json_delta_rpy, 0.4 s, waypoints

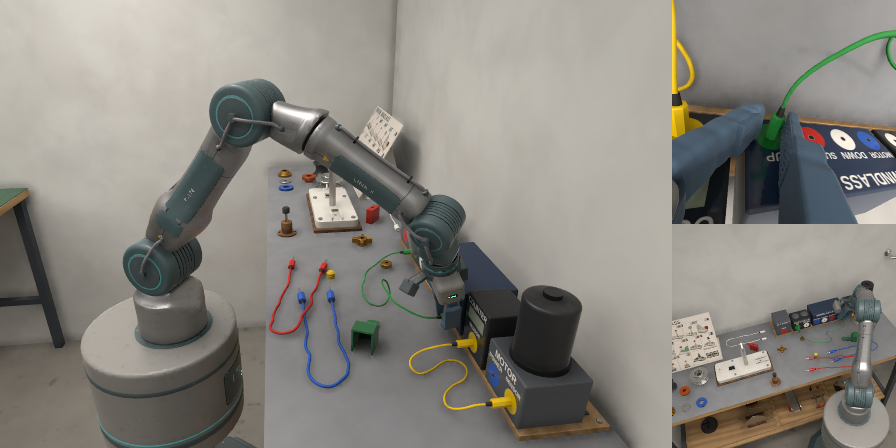R 632 -98 52, 20 34 -92, -18 93 31, 22. Base. Camera 425 -893 586, -2 92 -40, 100 2 0

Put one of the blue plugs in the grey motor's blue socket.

{"arm": {"position": {"x": -52.5, "y": 8.3, "z": 66.7}, "rotation": {"roll": 0.0, "pitch": 0.2, "yaw": 9.9}, "grip": 0.28}}
